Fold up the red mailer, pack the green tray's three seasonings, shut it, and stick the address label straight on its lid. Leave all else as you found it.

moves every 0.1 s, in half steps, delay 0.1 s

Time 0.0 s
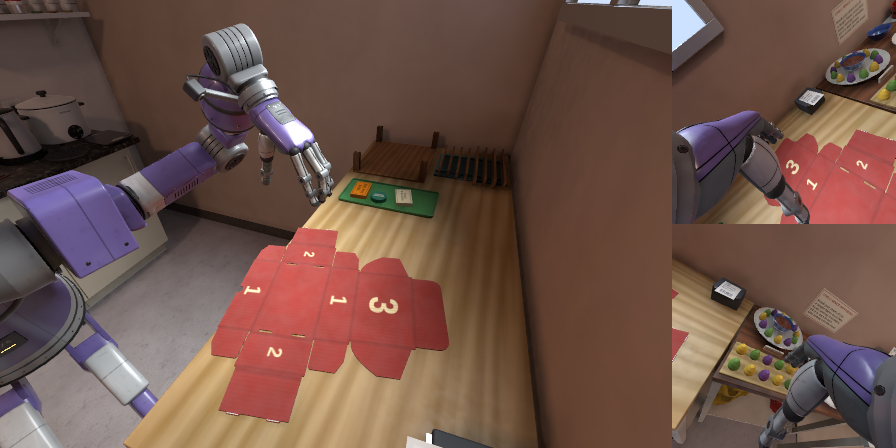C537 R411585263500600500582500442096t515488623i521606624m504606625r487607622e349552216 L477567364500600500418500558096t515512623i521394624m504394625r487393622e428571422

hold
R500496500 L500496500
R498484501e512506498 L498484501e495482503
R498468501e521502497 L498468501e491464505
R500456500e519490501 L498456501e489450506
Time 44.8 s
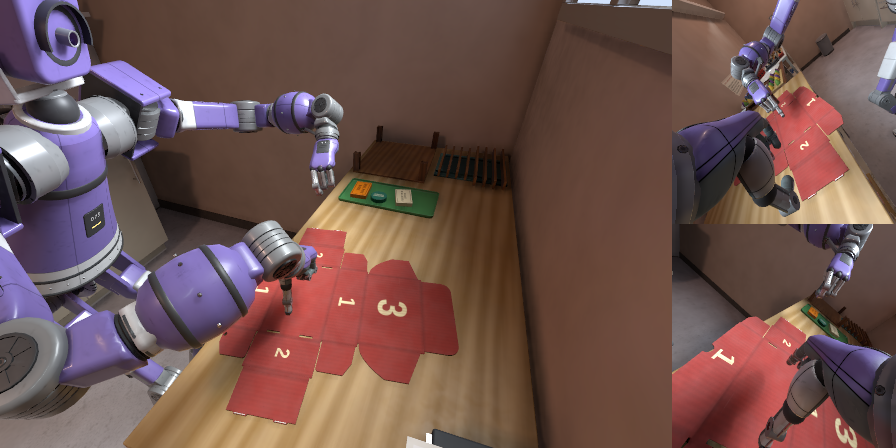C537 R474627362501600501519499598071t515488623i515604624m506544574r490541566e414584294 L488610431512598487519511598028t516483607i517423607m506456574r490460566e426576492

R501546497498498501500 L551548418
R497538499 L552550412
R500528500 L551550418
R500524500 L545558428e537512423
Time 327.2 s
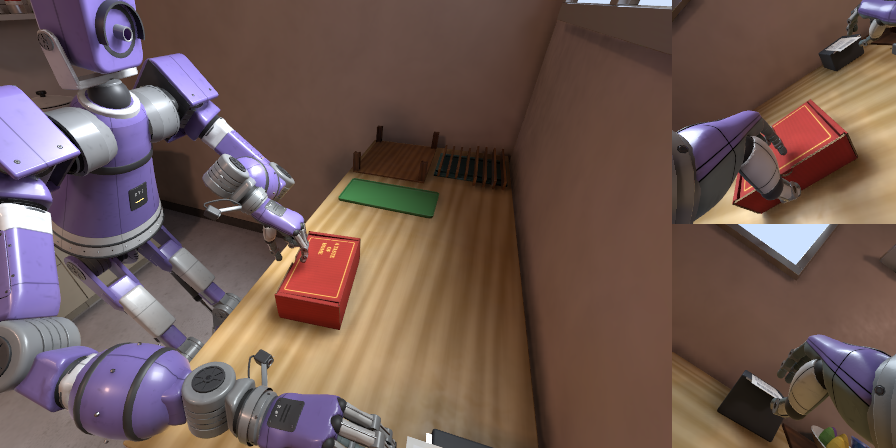C537 R508617285578557476555418483031t515524624i523570625m506570625r490540566e384605312 L470618378512599497403513523029t515487625i516428625m506457574r490460566e450609451

R536510487499502498500 L529468523502534504500i499494501e542444564
R534516488500502500500 L533474527503546505500i499499500
R527518492 L540484531505556504500t500497500
R521506493 L544494531505562504500t500498500
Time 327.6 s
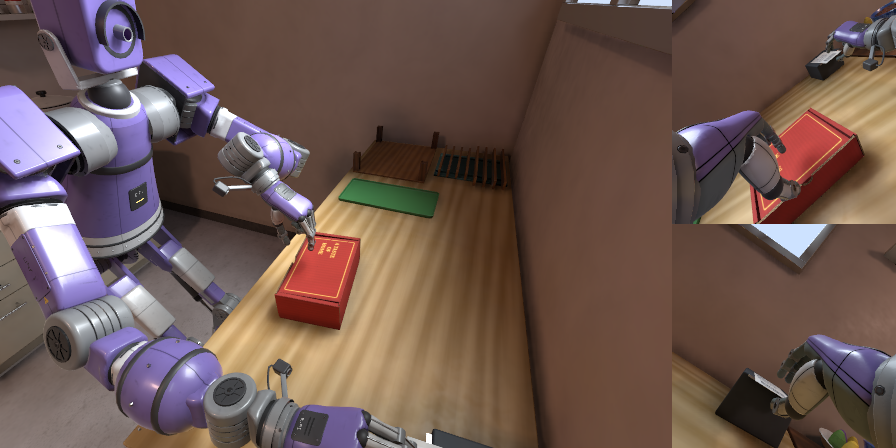C537 R516620283578557475555418483031t515524624i523570625m506570625r490540566e397611327 L475611382510599497411510545030t515485625i515423626m506457574r490460566e461595463

L545500532505566504500t500494499i500505499m500500499r500500499
R504500500 L545500532505566504500t500498500i500501500m499500500r500501500
L545500532502564504500m499500500r500500501
L547500531502562504500t500496500i500504500m500500499r500500499
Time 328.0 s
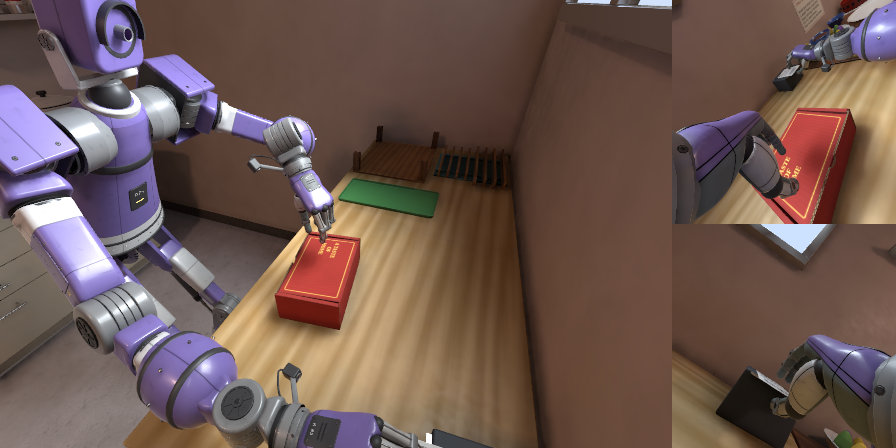C537 R519621282578557475555418483031t515524624i523570625m506570625r490540566e403610331 L484610389505600498442505581024t515481624i515427625m506457574r490460565e461589480

L544500531504562503500t500499500i500501500m501500500r500499500
R499500498 L544500531505564504500t500495500i500504500
L540500528505560504500t500496500i500504500r500500501
Rt500504500i500495500m500495500 L530500522502548504500t500495500
